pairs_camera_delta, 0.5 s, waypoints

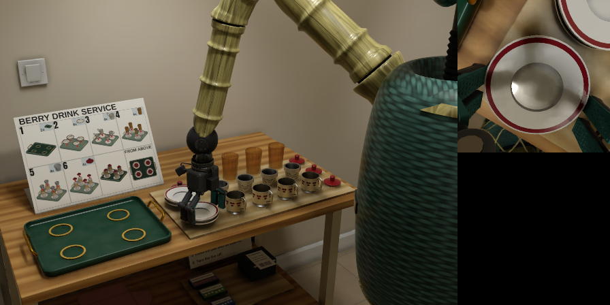R -73 177 1544, 0 92 39, 66 -29 69, 112. Base. Camera 809, 0 -92 -39

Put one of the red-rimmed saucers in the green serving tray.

position x=-12 y=-4 z=+10 rotation rx=+0.1 ry=-0.1 rz=+0.2 | base forward=+0 left=+0 turn_left=+0.0
